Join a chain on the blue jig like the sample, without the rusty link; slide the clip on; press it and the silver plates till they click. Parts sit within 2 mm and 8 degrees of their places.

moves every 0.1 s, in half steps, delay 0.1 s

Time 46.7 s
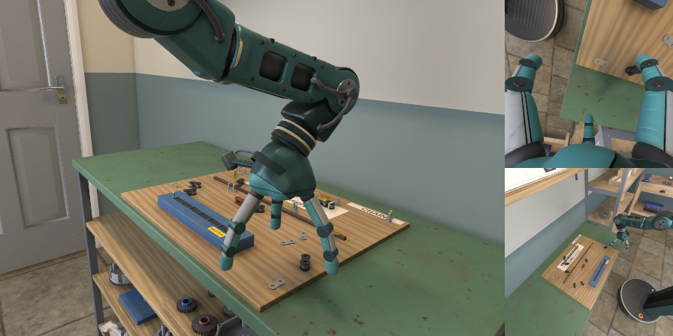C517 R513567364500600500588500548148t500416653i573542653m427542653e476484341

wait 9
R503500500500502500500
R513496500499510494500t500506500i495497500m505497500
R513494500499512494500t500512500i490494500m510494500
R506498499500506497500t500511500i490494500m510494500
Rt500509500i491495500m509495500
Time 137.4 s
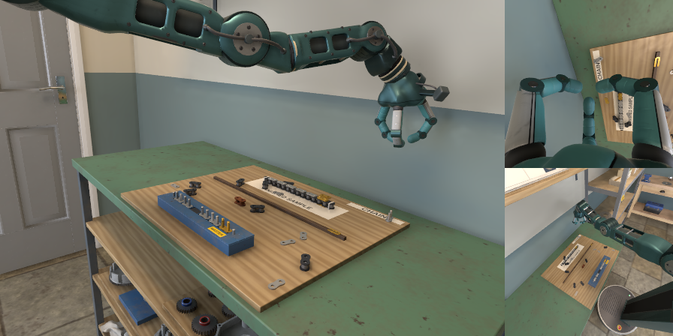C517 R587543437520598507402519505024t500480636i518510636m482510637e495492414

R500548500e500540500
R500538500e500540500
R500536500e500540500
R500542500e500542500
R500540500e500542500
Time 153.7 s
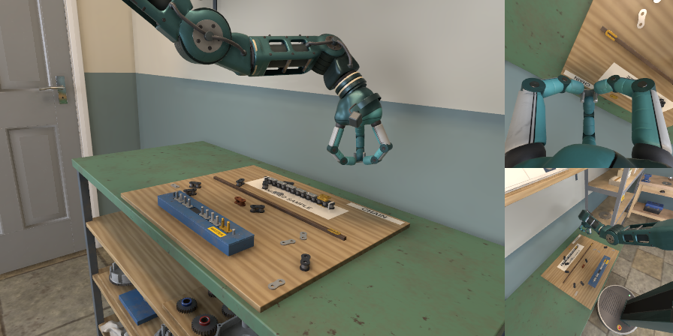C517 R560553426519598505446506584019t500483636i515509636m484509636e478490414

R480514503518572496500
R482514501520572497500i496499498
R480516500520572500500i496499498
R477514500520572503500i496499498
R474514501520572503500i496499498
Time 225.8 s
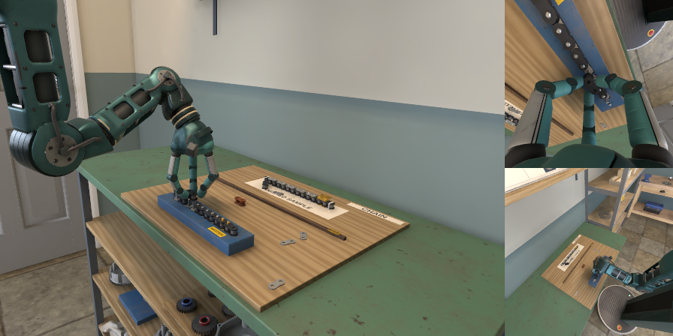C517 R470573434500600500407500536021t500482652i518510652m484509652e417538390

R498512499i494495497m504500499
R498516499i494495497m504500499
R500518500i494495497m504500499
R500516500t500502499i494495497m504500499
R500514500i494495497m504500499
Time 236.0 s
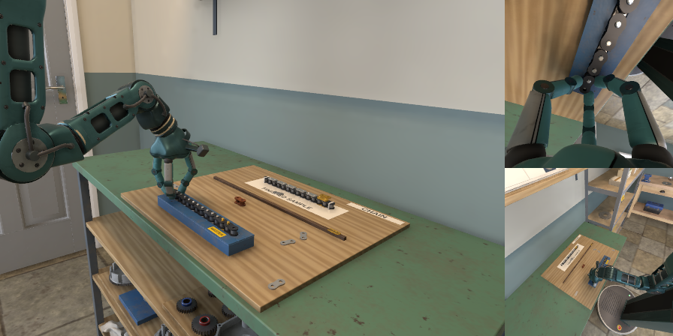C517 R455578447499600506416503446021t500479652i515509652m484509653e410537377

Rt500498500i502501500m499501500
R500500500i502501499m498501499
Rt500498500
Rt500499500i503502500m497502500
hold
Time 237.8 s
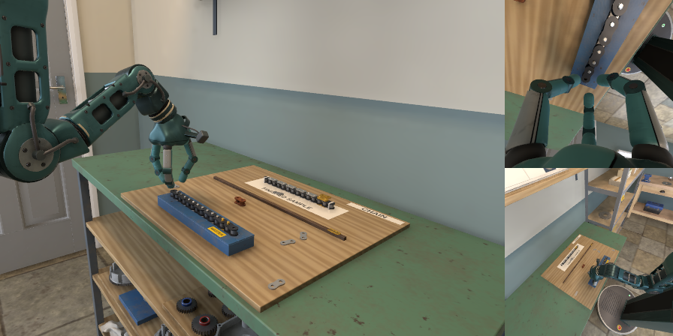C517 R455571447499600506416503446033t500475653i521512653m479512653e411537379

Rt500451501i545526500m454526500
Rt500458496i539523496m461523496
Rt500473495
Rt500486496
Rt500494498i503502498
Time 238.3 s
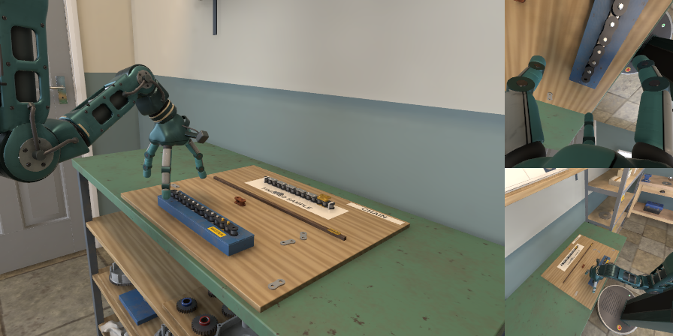C517 R455571447499600506416503446147t500418654i571541654m429541654e411537379

hold
Rt500502500
R500498507499504502500t500512500i495497500m505497500
R498498516499510502500t500513500i490494500m510494500
R496500525500514500500t500511500i490494500
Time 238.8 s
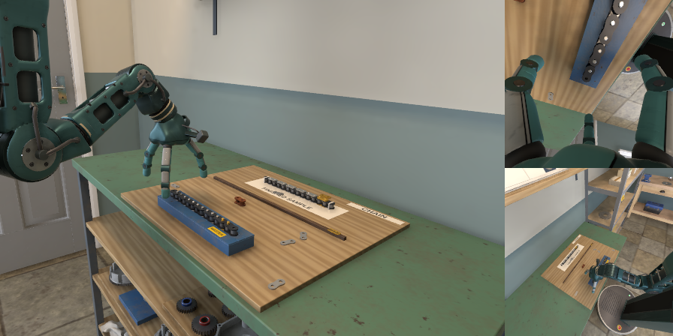C517 R454570448499600506414502449138t500424653i568539653m433539653e412537381

R496500532499516502500t500507499i491495499m509495499
R495500536497520500500t500505500i491495500m509495500
R494500541497524500500t500505500i490494500m509495500
R493500545499526502500t500505500i489494500m510494500
R493500548499526502500t500507500i490494500m509495500
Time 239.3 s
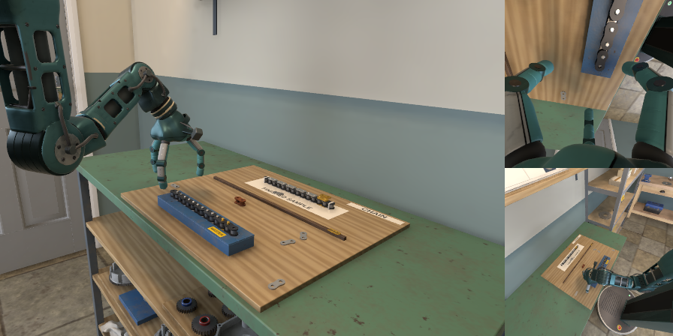C517 R453570459499600504405501467109t500434653i552530653m447531653e417538392

R493500548497528500500t500508500i490494500m510495500
R492498547497530500500t500508500i490494500m510494500
R493498545497528500500t500508500i490494497m510494499
R493500545497528500500t500508500i490494492m510494494
R494500544499528502500t500509500i490494488m510494489
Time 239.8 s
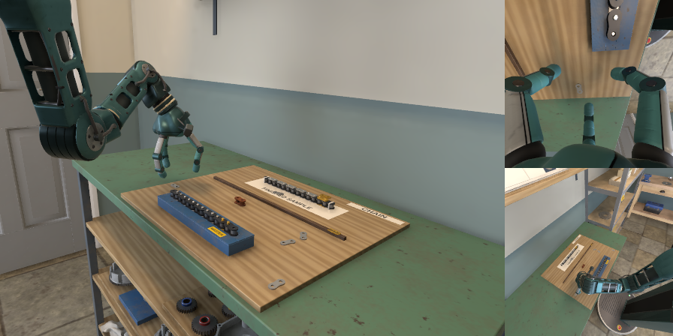C517 R451570470500600502400500491081t500445653i539522651m460523652e420536405

R494500541499526502500t500510500i489494487m511494485
R494500538497524500500t500512494i490494491m510494489
R496500535497524500500t500512489i491495495m510494494
R496500532500520500500t500511485i492496498m509495498
R496500528500518500500t500511489m505497499
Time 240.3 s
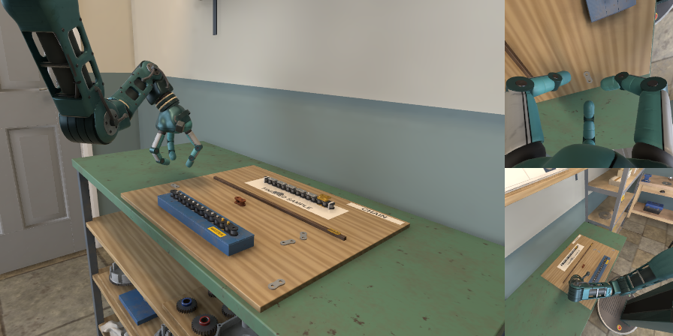C517 R449570481500600500401500516045t500462645i523513637m476514637e421532420

R497500523500516500500t500509494i497498500m503498500
R497498520498514499500t500508498
R497508513498510499500t500506499
R498526506t500505500
R500536500
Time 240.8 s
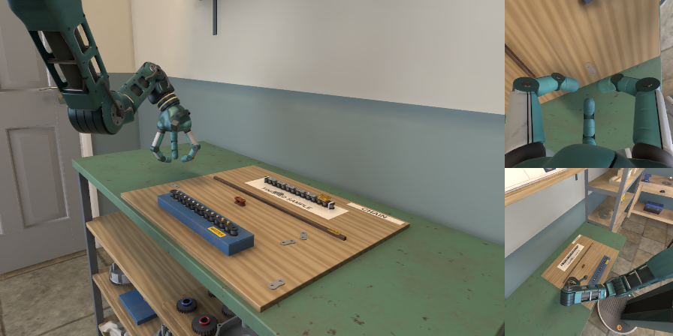C517 R448572486501600500404501528030t500475636i519511636m480511637e422528427

R501538498
R500538500502500501500
R500538500
R500528500
R500512500
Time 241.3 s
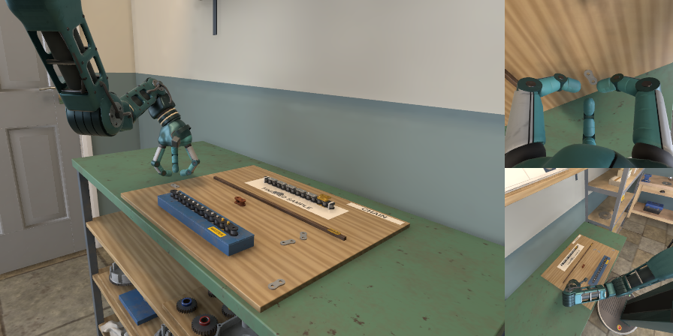C517 R448582486500600500404500528028t500477636i519511636m480511637e422529426

hold
hold
R498512499
R500526500
R500530500
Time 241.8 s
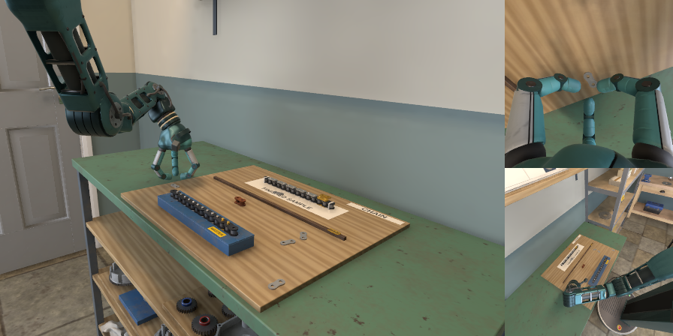C517 R448585486500600500404500528028t500477636i519511636m480511637e422529426

R500526500
R500520500
R500514500
hold
hold
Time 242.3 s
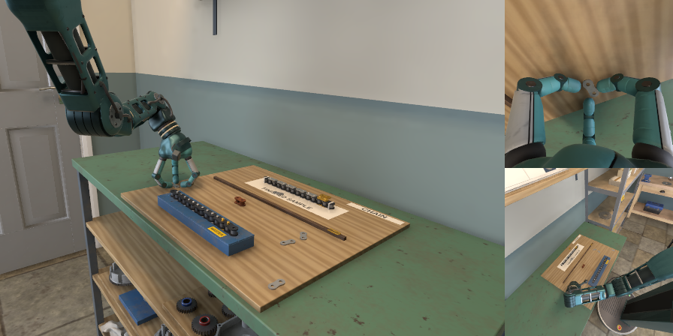C517 R448591486500600500404500528028t500478636i519511636m481511636e422529426

Rt500502500i498499500m502499500
Rt500504500i496498500m504498500
hold
Rt500504500i496498500m504498500
Rt500504500i496498500m504498500
Rt500501500i498499500m504498500
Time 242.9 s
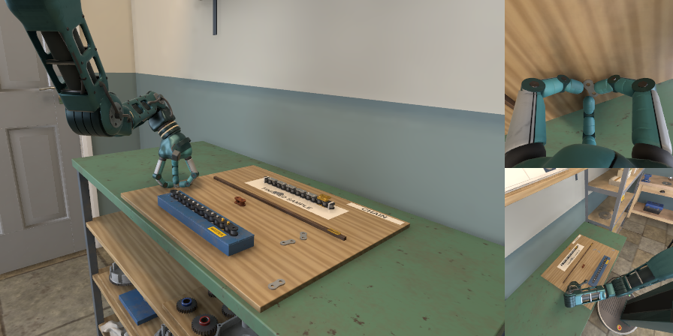C517 R448591486500600500404500528020t500482636i516509636m484509636e422529426

Rt500500499i498499498m502499498
Rt500502497i495497496m504497496
R501504498t500502498
hold
Ri496497498m504498498
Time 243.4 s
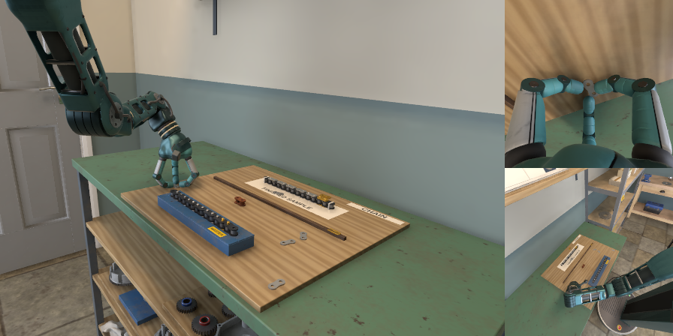C517 R448591486500600500404500528019t500482636i516509636m485509636e422529426

hold
R500502500
R500500500
R500492500
R500480500
R501458496
R504442488
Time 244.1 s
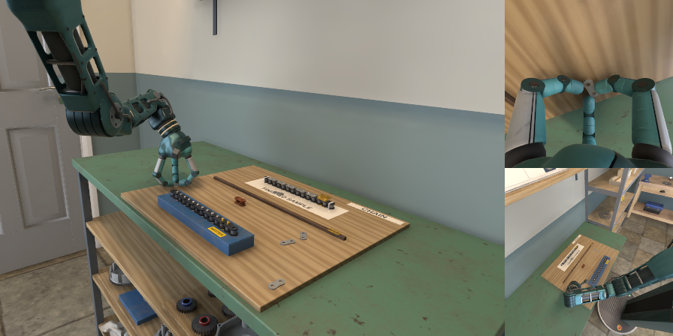C517 R448589486500600500404500528019t500482636i516509636m485509636e422529426

R512444459
R520458427500498500500
R526478404
R529494394497502500500
R528500395497504500500
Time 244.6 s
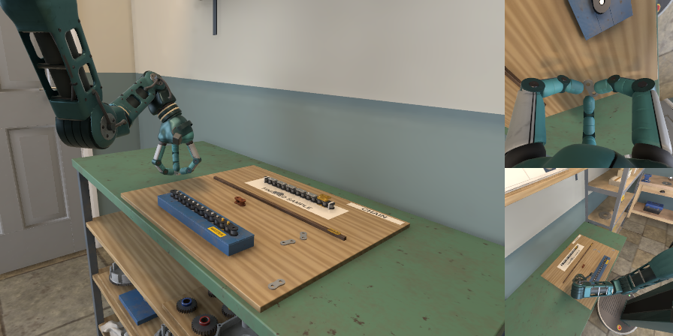C517 R453576469500600501404500527019t500482636i516509636m485509636e421535409

R526502404500506500500
R522502419500506500500
R517502435498506499500
R512502459498504499500
R507504478498504499500
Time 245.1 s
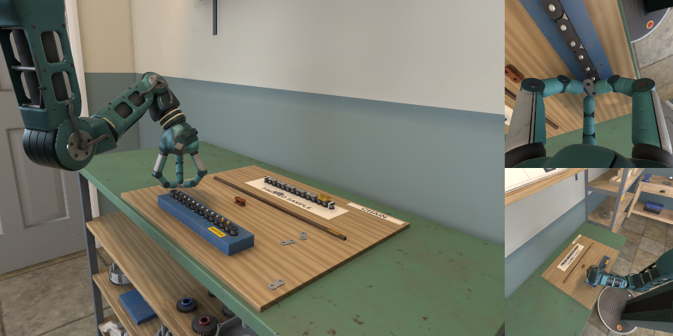C517 R459577446500600500405500532019t500482636i516509636m485509636e418538393

hold
R501502498
hold
hold
R498502499
R500504500i495497496
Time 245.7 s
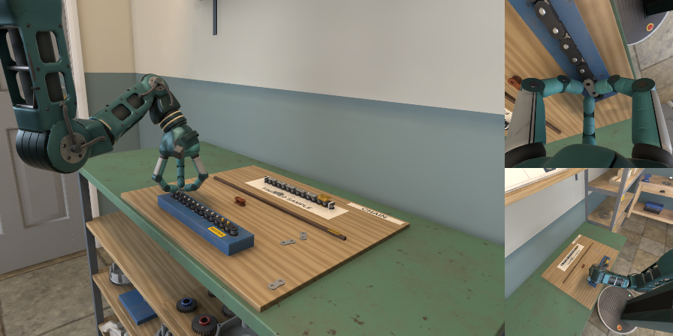C517 R460577445500600500406500533019t500482636i516509636m485509636e418538392

R500508500
R500508500
R500508500
R500506500
hold
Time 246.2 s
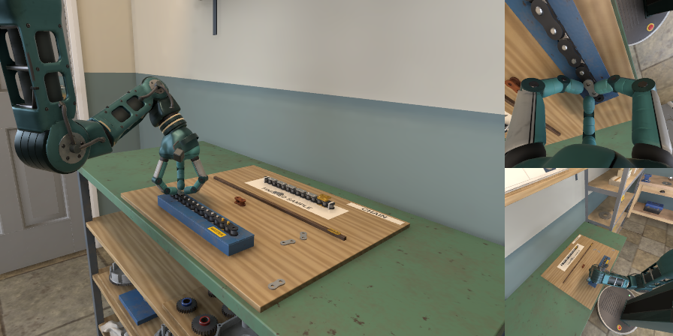C517 R460579445500600500406500533019t500482636i516509636m485509636e417538392

Rt500501500i496498498m503498498
Ri499499499m501499499
Rt500499500i501500500m499500500
Rt500498500i501501500m499501500
Rt500497500i502501500m498501500
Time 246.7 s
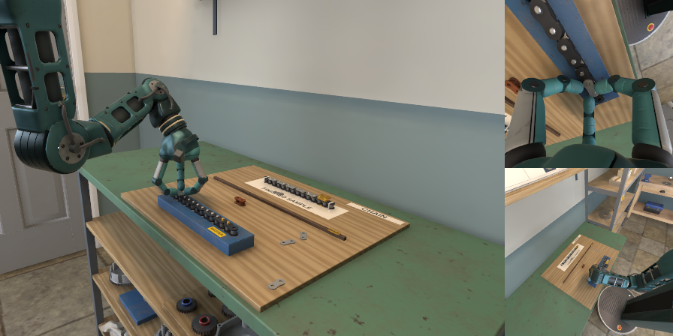C517 R460579445500600500406500533020t500482636i516509636m485509636e417538392

Rt500498500m498501500
Rm498501500
hold
hold
R500492500
R504484498t500499500i502501500m499501500
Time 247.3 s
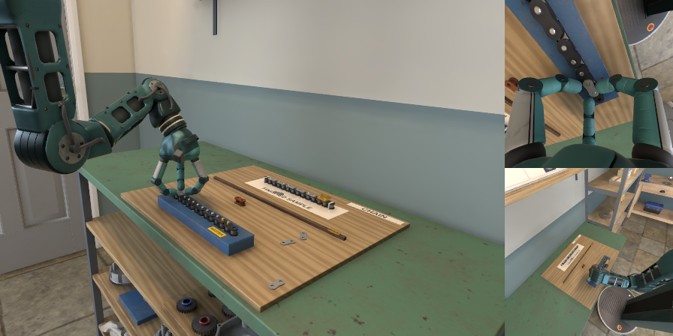C517 R460579444500600500406500533025t500479636i518510636m482510636e417538392

R525484491500510500500
R549490479501524498500
R578496467501536498500
R598500457501544498500
R609502453503546500500
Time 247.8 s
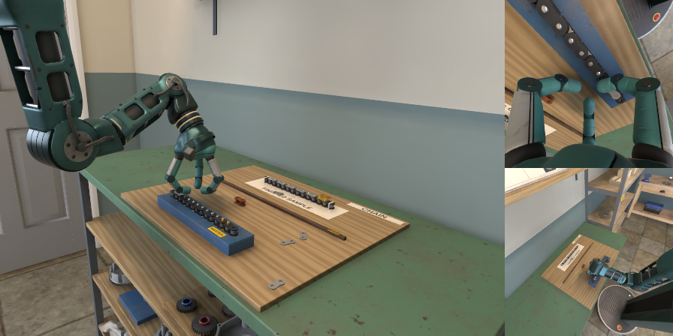C517 R473576439500600501415500552027t500478636i519511636m481511636e420537395

R612502452502544497500
R609500453502540497500
R609498453501538498500
R609498453500536497500
R609500453501532496500
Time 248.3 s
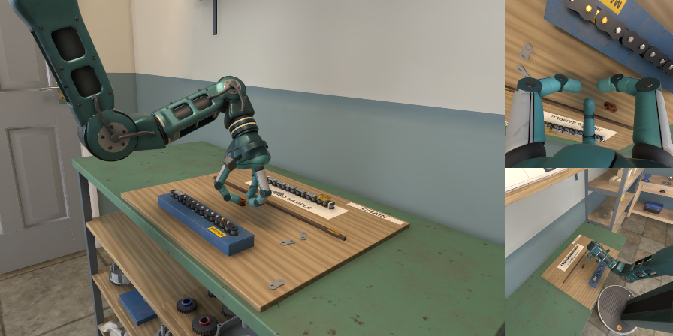C517 R506577425502600503444498583027t500478636i519511636m481511636e441533404

R608500454502530497500
R601502457502526497500
R582512465501520498500
R559522475501514498500
R533526487500508497500
